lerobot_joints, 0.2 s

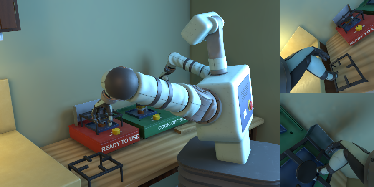R joints 35 72 -1 70 87 -93 42, 529 -598 183, -11 5 -99, 91 -39 -12, 54, tips 13 6 104, 21 73 105, 4 72 105. L joints 125 91 -109 136 90 -65 85, 441 222 262, 0 0 -100, -98 17 0, 50, tips 13 -8 104, 20 -71 105, 6 -71 106. Torso joints 226. Base. Camera -241 1209 724, 44 -85 -28, -89 -45 -4
{"right_j1.pos": 35.4, "right_j2.pos": 72.0, "right_j3.pos": -1.2, "right_j4.pos": 69.9, "right_j5.pos": 87.1, "right_j6.pos": -93.0, "right_j7.pos": 41.9, "right_grip.pos": 67, "right_thumb_x.pos": 13.3, "right_thumb_y.pos": 5.9, "right_thumb_z.pos": 104.2, "right_index_x.pos": 20.8, "right_index_y.pos": 73.1, "right_index_z.pos": 105.3, "right_middle_x.pos": 4.4, "right_middle_y.pos": 72.4, "right_middle_z.pos": 105.1, "left_j1.pos": 124.6, "left_j2.pos": 90.9, "left_j3.pos": -108.5, "left_j4.pos": 135.6, "left_j5.pos": 90.3, "left_j6.pos": -64.9, "left_j7.pos": 85.3, "left_grip.pos": 62, "left_thumb_x.pos": 13.0, "left_thumb_y.pos": -8.2, "left_thumb_z.pos": 104.5, "left_index_x.pos": 19.9, "left_index_y.pos": -70.7, "left_index_z.pos": 105.4, "left_middle_x.pos": 5.6, "left_middle_y.pos": -71.3, "left_middle_z.pos": 105.5, "t1.pos": 226.4, "forward.pos": 0.0, "left.pos": 0.0, "turn_left.pos": 0.0}

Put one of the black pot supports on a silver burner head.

{"right_j1.pos": 16.3, "right_j2.pos": 75.5, "right_j3.pos": 12.3, "right_j4.pos": 83.9, "right_j5.pos": 87.2, "right_j6.pos": -87.9, "right_j7.pos": 45.4, "right_grip.pos": 80, "right_thumb_x.pos": 12.8, "right_thumb_y.pos": 1.2, "right_thumb_z.pos": 104.2, "right_index_x.pos": 19.8, "right_index_y.pos": 77.9, "right_index_z.pos": 105.3, "right_middle_x.pos": 5.4, "right_middle_y.pos": 77.6, "right_middle_z.pos": 105.1, "left_j1.pos": 124.6, "left_j2.pos": 90.9, "left_j3.pos": -108.6, "left_j4.pos": 135.6, "left_j5.pos": 90.2, "left_j6.pos": -64.9, "left_j7.pos": 85.3, "left_grip.pos": 62, "left_thumb_x.pos": 13.0, "left_thumb_y.pos": -8.3, "left_thumb_z.pos": 104.5, "left_index_x.pos": 19.9, "left_index_y.pos": -70.8, "left_index_z.pos": 105.4, "left_middle_x.pos": 5.6, "left_middle_y.pos": -71.1, "left_middle_z.pos": 105.5, "t1.pos": 226.7, "forward.pos": 0.0, "left.pos": -0.1, "turn_left.pos": 0.0}
